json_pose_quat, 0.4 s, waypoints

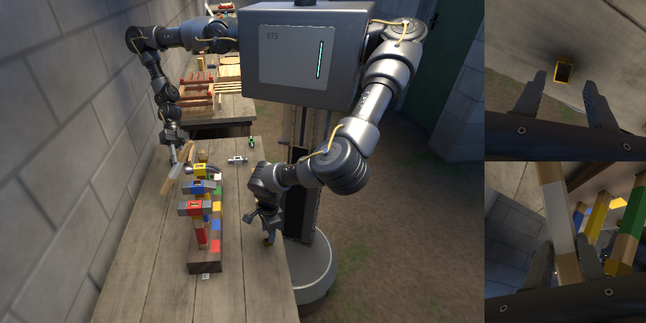R 296 -374 236, 59 55 -58, -80 30 -52, 29. L 336 13 53, 0 0 -100, -69 -73 -1, 46. Base. Camera 891 236 818, -70 -39 -59, -46 89 -5
{"right": {"position": [0.296, -0.374, 0.236], "rotation": [0.456, -0.590, 0.666, 0.012], "gripper": 0.029}, "left": {"position": [0.336, 0.013, 0.053], "rotation": [0.002, -0.929, 0.370, -0.001], "gripper": 0.046}, "base": [0.000, 0.000, 0.000]}

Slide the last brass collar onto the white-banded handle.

{"right": {"position": [0.216, -0.360, 0.253], "rotation": [0.483, -0.398, 0.776, 0.078], "gripper": 0.000}}
